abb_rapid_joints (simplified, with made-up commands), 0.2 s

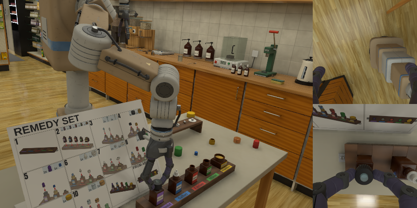R joints 124 120 -137 84 -71 -14 44, 90 -637 90, 0 0 -100, 97 26 0, 23, tips 0 -21 145, 0 18 145. L joints -26 147 34 114 -59 40 -113, 344 322 418, 0 0 -100, 0 -100 0, 126, tips 0 75 146, 0 -74 147. Torso joints 687. Base. Camera -230 -1170 547, 46 82 -33, 88 -47 6
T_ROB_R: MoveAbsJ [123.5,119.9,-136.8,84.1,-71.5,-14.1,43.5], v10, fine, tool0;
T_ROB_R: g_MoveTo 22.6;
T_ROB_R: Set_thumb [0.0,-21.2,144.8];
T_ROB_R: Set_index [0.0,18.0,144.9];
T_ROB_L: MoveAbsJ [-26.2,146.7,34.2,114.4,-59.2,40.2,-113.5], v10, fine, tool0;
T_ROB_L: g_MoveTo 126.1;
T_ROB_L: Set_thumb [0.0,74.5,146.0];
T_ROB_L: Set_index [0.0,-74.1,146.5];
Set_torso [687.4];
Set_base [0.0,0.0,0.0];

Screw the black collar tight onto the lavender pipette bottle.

T_ROB_R: MoveAbsJ [124.8,120.4,-136.7,83.5,-72.4,-14.8,70.9], v30, fine, tool0;
T_ROB_R: g_MoveTo 7.8;
T_ROB_R: Set_thumb [0.0,-7.0,139.8];
T_ROB_R: Set_index [0.0,-1.7,137.0];
T_ROB_L: MoveAbsJ [-26.2,146.7,34.2,114.4,-59.2,40.3,-113.5], v10, fine, tool0;
